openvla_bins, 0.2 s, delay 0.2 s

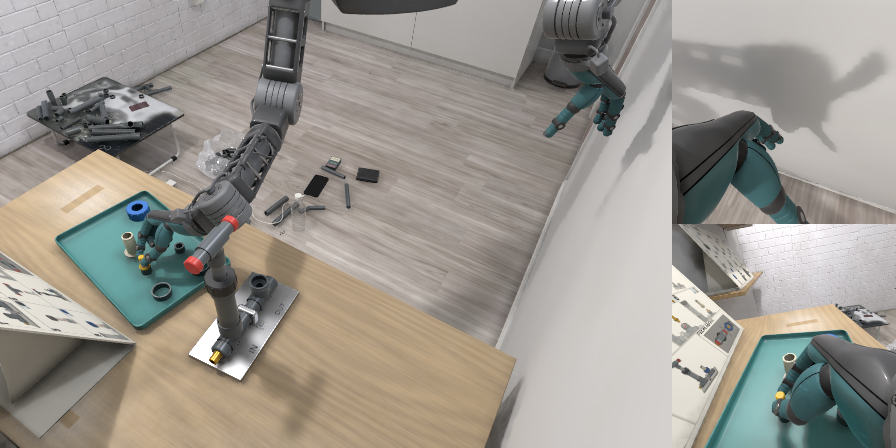R -379 65 921, -55 81 22, -63 -57 52, 0, tips 15 36 124, 16 59 125, 6 44 71, -10 40 63. L 428 -166 822, -11 69 71, -97 9 -24, 96, tips 15 12 123, 21 -106 124, 4 -106 125, -13 -107 122. Base. Camera 766, 5 -70 -71

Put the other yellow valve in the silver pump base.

130 121 120 130 126 127 0 128 128 128 128 128 128 128 128 127 128 128 127 128 128 128 128 128 128 255 128 128 128 128 128 128 128 128 128 128 128 128 128 128 128
